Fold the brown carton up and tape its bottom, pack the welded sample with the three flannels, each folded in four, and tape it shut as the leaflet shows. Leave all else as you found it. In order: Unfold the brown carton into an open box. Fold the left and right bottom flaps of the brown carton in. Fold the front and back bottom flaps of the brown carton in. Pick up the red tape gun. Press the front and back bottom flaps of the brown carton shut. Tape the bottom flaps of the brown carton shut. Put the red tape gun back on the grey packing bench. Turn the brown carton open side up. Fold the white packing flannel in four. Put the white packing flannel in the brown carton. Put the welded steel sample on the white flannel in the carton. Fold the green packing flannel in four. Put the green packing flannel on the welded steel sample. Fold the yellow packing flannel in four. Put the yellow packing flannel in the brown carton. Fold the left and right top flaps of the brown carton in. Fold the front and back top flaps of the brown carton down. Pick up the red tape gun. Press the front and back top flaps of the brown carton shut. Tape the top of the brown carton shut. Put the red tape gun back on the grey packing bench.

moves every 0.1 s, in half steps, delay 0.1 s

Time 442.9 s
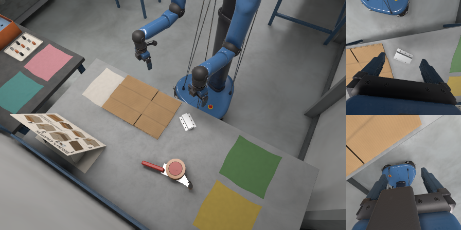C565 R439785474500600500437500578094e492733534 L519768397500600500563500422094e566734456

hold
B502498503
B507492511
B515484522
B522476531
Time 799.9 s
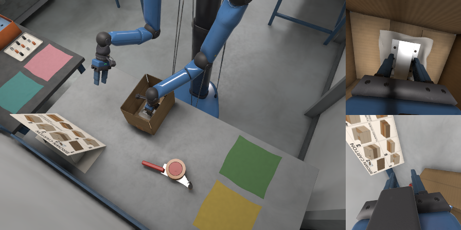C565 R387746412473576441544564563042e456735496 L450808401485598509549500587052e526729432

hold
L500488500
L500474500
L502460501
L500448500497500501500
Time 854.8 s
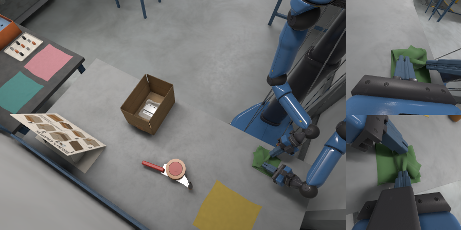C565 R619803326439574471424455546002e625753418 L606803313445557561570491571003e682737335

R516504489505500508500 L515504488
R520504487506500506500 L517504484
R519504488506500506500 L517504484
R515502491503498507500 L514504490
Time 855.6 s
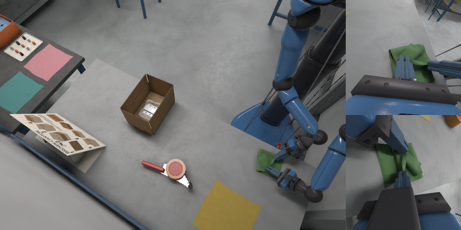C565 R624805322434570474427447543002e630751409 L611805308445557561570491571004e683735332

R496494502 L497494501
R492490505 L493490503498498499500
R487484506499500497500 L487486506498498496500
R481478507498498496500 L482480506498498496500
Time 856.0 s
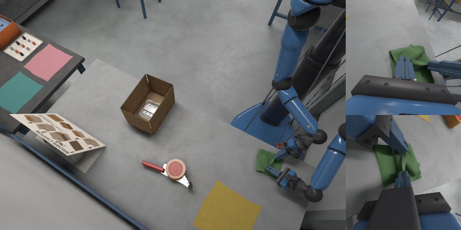C565 R623803323434571474427447543002e630751410 L610803309445558560569491572004e684736333

R478472510 L479474508496498495500
R474468512498498499500 L478472510496498495500
R474468512498498496500 L476472509496498495500
R473468509 L476472509496496495500
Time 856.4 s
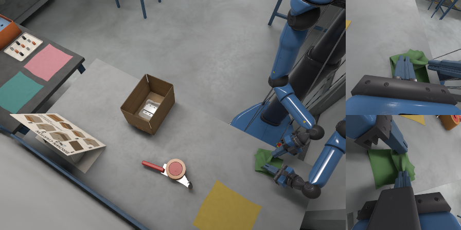C565 R618797325437572472424450543002e627752415 L605798310446561558568490573004e683738337

R474468508499500497500 L477472507496496495500
R475468510498498496500 L477474507496498495500
R475468510 L477474507495498492500
R475470510498498499500 L478472510495498492500
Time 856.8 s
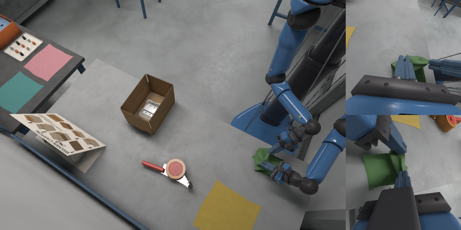C565 R612790327439574470422454543002e624753420 L600792312448566555565489575004e682739340

R476472509498500496500 L479474508496498495500
R480474506 L482478506497498498500
R485480505498498499500 L488484504498498499500
R491488504 L492490502499498497500
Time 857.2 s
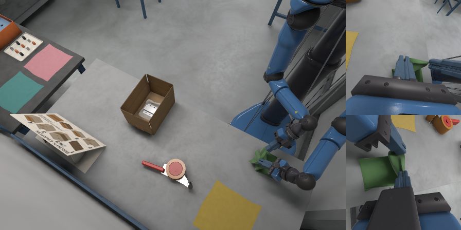C565 R607784328441574468421456543002e622753423 L596786314450569552564489576004e680739341

R496494502500500500500 L496494502
hold
hold
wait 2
R503502499 L504502498501500503500
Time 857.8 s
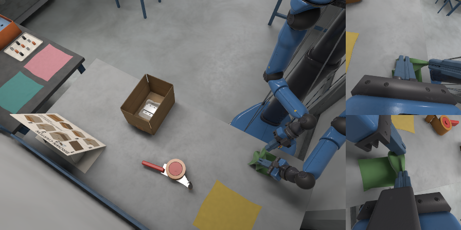C565 R606783329441574468421456543002e622754424 L595785314450570551563488577004e679739342

R508508498502500501500 L508506495
R516512493502498504500 L513512494502500504500
R520516491502498504500 L520516491503500507500
R523522489502498504500 L523520489505500508500
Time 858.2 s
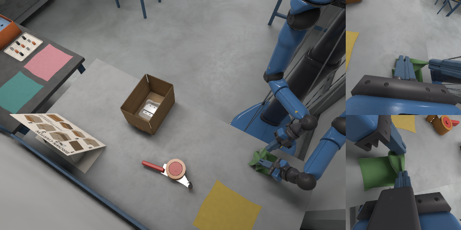C565 R608784328441574468421455542002e623753423 L597787313449568552563489577004e681739341

R526524488504498505500 L525522487506500509500
R528524489503498507500 L525522487506500509500
R527526491 L525522487505500508500
R525528490502498504500 L523524489503500507500
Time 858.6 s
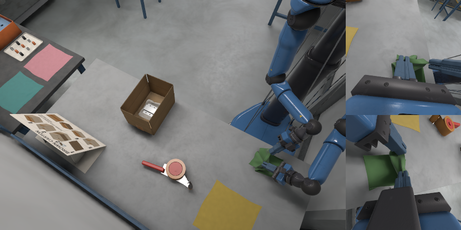C565 R614790325438572469423451540002e624753419 L602792311445562555564490576004e684740340

R523528489 L523526489501500506500
R525528490502498501500 L523526489502500504500
R525528490502498501500 L523526489
R522524490 L522524490501500503500
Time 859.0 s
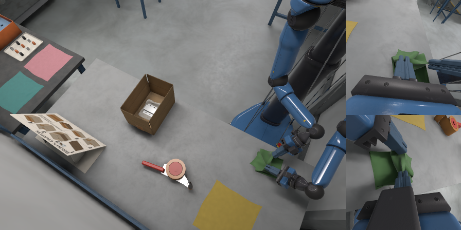C565 R619796323437571469424449539002e627752415 L607797308442558557565491576004e685739337

R519522493502500501500 L519522493
R515516495 L514516492501500503500
R511510497502498501500 L509510494
R506504499 L504504498
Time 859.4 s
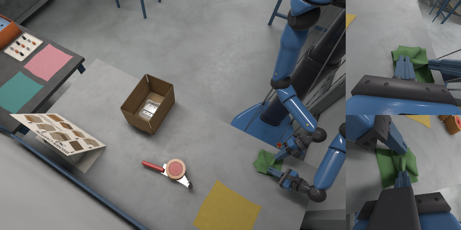C565 R623801321436570470424447538002e629751412 L611802306441557557565491576003e686738335

R500500500500500500500
hold
hold
R502500501
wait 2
R503502499501500503500 L503502499
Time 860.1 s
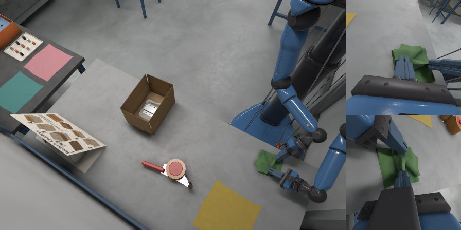C565 R624802321436570469424447538002e629751411 L612803306441557557565491576004e686738334

R508504498 L505504496502500501500
R512506496502500504500 L508504495502500504500
R512510496504500505500 L510504495502500504500
R514510497504500505500 L510506495502500504500
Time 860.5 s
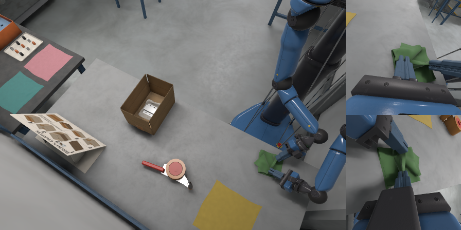C565 R625803320434569470425445537002e630751410 L613804305440555558565491576004e686737333

R515508495501500506500 L509506494502500504500
R511508497502500504500 L508506495501500503500
R508506498 L505504496
R504502500502500501500 L502500497
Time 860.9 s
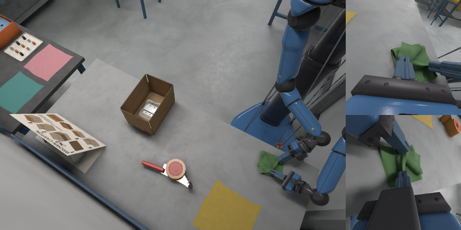C565 R628805319432567471427442536002e633749406 L615805304439553559565491575004e686735330

hold
hold
R499500502500500500516
R500498500
R503498499
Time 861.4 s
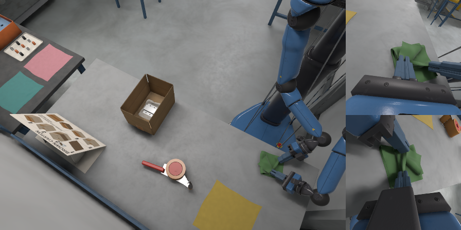C565 R629805319432567471427441536002e633749406 L616805304439553559565491575004e686735330

hold
hold
hold
R500498500
R506494499498500496500 L500500500502500501500
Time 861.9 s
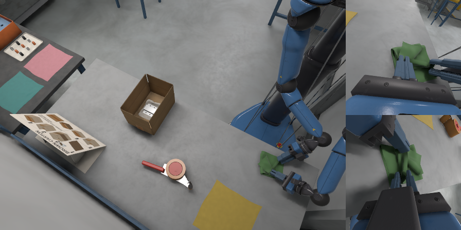C565 R629805319432567471427441536018e634749405 L616805304439553559565492575004e686735330

R511490497495500490500
R517484496493500484500
R518478497491500480500
R513466498487500475500 L501500503
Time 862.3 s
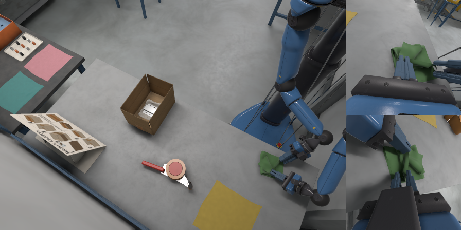C565 R632803318438572468422450538018e633750407 L616805304438552559565492575004e686735329

R500460500487500471504
R483472504493496470500
R471486505500492469506
R464494508502492471500
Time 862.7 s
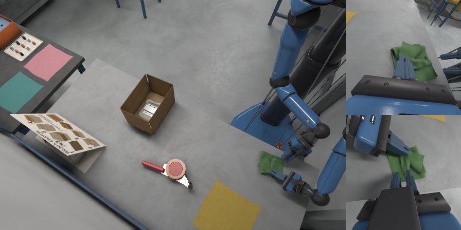C565 R630796319456581462413471539018e628752414 L616805304438552559565492575003e686735329

R463498507502492471500
R463498507503490469500
R463496507503490469504
R464496508503490469500
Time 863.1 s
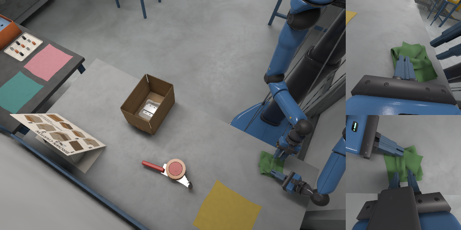C565 R622795320480590462406492532028e622753420 L616805304438552559565491575003e686735329

R465496507503490469500
R464500506503492472500
R465502504503492472503
R468504499503490469500
